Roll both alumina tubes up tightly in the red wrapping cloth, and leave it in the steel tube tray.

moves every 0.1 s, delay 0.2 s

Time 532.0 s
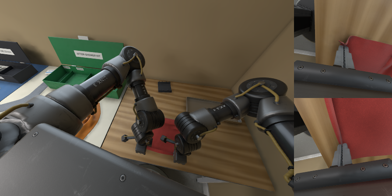C551 R537659283500600500521500598002e588565305 L494659293500600500521500598002e481561346

R504482515 L504483515
R506470524e511465499 L506470524
R507464530e513458498 L507463530e476454509
R509463538 L508463537e470453508
R510467543 L510468542
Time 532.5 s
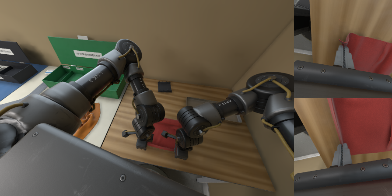C551 R539651289500600500521500598002e592553304 L496651299500600500521500598002e474548348

R512475549 L511475548500500500500
R512483552 L512483551
R512491555504500499500 L512491554503500500500
R512496555507500498500 L512496554507500499500e489493501
R513503554510500497500e495498502 L512503554510500498500e497498500
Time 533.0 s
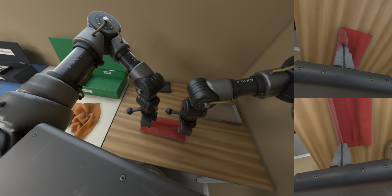C551 R544638313500600500521500598002e598542301 L501638322500600500521500598002e459535351

R513509554513500497500e494503503 L513509553512500497500e502504500
R513516553514500497500e495510503 L512516553514500497500
R512520551514500497500e494517504 L511520551514500497500
R511522548513500497500e493520504 L511521548513500497500
R510519543512500498500e493518504 L510518542511500497500
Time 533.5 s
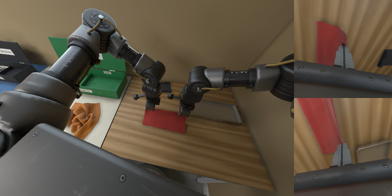C551 R551641340504598518521482596002e595545303 L507642349504598518521482596002e459537352

R508516533509500498500e494514503 L508514532509500498500e501522502
R506510524507500499511 L506510523507500499511e498520502
R503506516504500499500 L504506515504500499500e498516502
R503503512 L503503513
R502498512 L502497513
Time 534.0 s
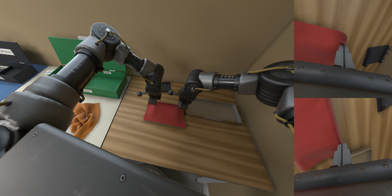C551 R555649358507594532520467592012e592551304 L512649366507594532520467592011e459546353

R502494512 L499494512
R497487504 L495486504500500500500
R491483492498500500540 L488482493498500500514
R481487482495500501540 L481484481495500501500
R472494476492500502540 L475492472492500502500
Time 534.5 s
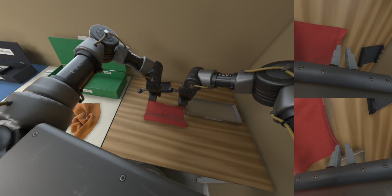C551 R555646362507594533520466592013e590549304 L511646371507594532520467592013e455543353

R466501473490501502539 L472498467490500502500e482491501
R464502473489500502500 L471500464489500503500e481493501
R465503473489500502500 L471500464489500503500e480496501
R467502473490500502500 L472500465490500502500
R471503474491500502500 L475499468491500502500
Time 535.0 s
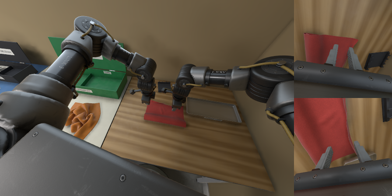C551 R539644348504599516521483596060e581549307 L497643354504599517521483596027e445540354

R476505476492500502500 L478500472492500502500
R484508478493500502500e491505502 L481500476493500502500e491501499
R491510481494500501500 L484500480493500502500
R496509484495500501500 L488499484495500501500
R497508487496500501500 L490500488496500501500
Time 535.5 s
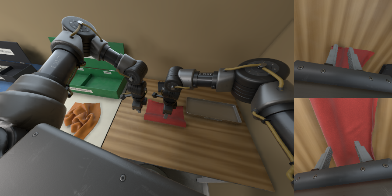C551 R528648337501600503521496598060e575552308 L486643341501600504522496598027e437540354

R499504493 L494500493
hold
hold
hold
R500511499
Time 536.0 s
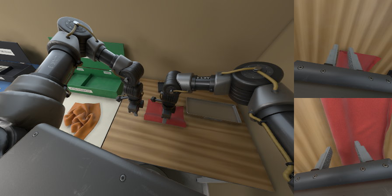C551 R527650333500600500521500598060e575554308 L483643338500600500521500598027e435540354

R499522498
R499526498
R500521500
R500512500
R500505500
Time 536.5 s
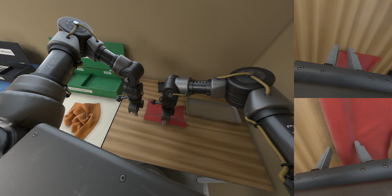C551 R527659333500600500521500598060e574560308 L483643338500600500522500598027e435540354

hold
R500500500500500500497
hold
R500499500500500500497
hold
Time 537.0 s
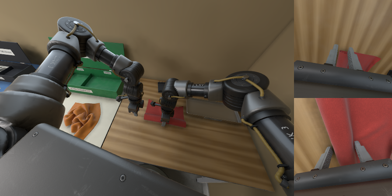C551 R527660333500600500521500598057e574561308 L483643338500600500522500598027e435540354

R500500499500500500497
hold
R500500500500500500497
hold
R500500500500500500497
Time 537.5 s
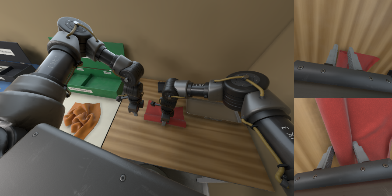C551 R527660333500600500521500598049e574561308 L483643338500600500522500598027e435540354

hold
R500500499500500500497
hold
R500500500500500500497
hold
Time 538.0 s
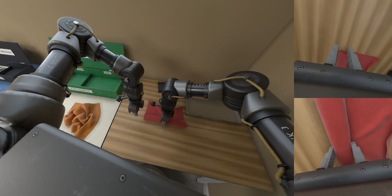C551 R527660333500600500521500598043e574561308 L483643338500600500522500598027e435540354

R500500500500500500497
hold
hold
R500491499
R500482498
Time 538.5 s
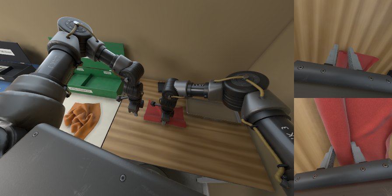C551 R527660333500600500521500598042e574561308 L483643338500600500522500598027e435540354

R499470493500500500497
R497463486e508473500 Le499500500
R495459478e507468499
R493460471e504460498
R493463465e502462497
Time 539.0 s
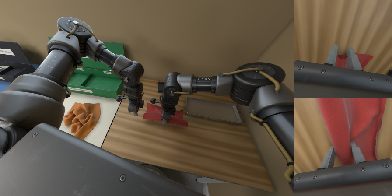C551 R525643326500600500521500598042e577550308 L483642338500600500522500598027e435540354

R493467462e501470497
R492470460e500476497
R492472461e495470496
R492476465e491469495
R494481473e492477496
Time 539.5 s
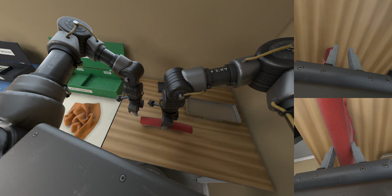C551 R521628308500600500521499598042e577535306 L483643338500600500522500598027e435540354

R498493494e498491498
R503504516
R507516531
R508523537
R508529537
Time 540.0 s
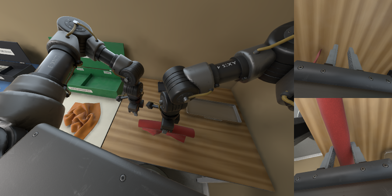C551 R522627309500600500521500598042e576531306 L483642338500600500522500598027e435540354

R507531535
R507533534
R507533534
R507534535
R508532534
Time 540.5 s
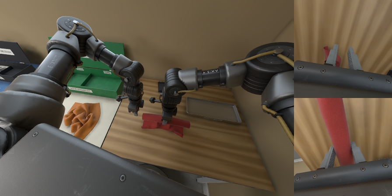C551 R526643327500600499521500598042e575544308 L483642338500600500522500598027e435540354

R508529535
R507525534
R506518529
R504511520
R502504510
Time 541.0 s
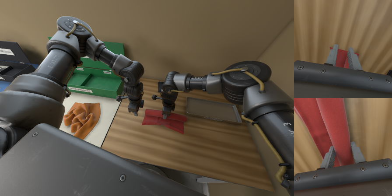C551 R530658345500600500521500598042e568556309 L483642338500600500522500598027e435540354

R500501503501500500513
hold
hold
hold
hold
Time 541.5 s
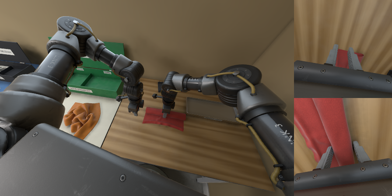C551 R530658347500600500521500598055e567557309 L483642338500600500522500598027e435540354

hold
R500498500
R500488500
R501478498500500500497 L502500499500500500497
R507473489 L508503496
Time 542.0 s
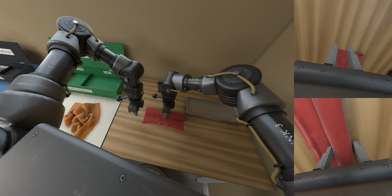C551 R530655347500600500521499598055e567556309 L483642338500600500522500598027e435540354

R515476477 L516507493
R523488465499500500497 L526510489
R527500458 L533513487
R527506457499500500497e540498491 L534514486e541510498
R525506460e535499490 L531513487500500500497e537510497
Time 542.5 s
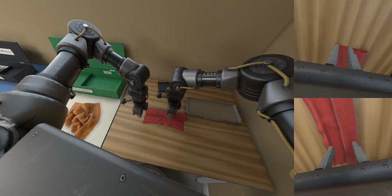C551 R538649334501600500521500598049e583548307 L492646334500600500522500598024e446544355

R519505468500500500497e527500492 L524509490e526510497
R513504477e519501494 L517507492e519507497
R507501488499500500497 L509504496e511503498
R502500496499500500500
R500500500500500500497
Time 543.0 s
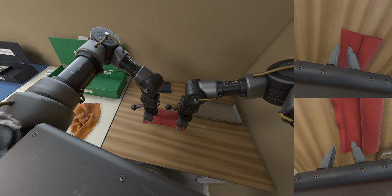C551 R546651320500600500521500598040e595548303 L503651329500600500522500598021e459548353

R499500500500500500500
R500500500500500500497
hold
R500500500500500500497
hold
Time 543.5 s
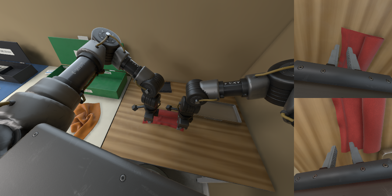C551 R547651320500600500521500598031e595548303 L504651329500600500522500598021e459548353

R500500500500500500497
hold
R500501500500500500497 L500501501
R499509504 L499508506
R498517508500500500497 L499516510
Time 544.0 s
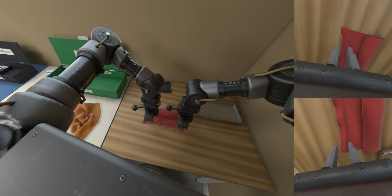C551 R547651320500600500521500598025e595549303 L504651329500600500522500598021e459548353

R498520508 L499520510
R499518505 L499519507
R500513502 L500514503
R501508500 L500509500
R500504500
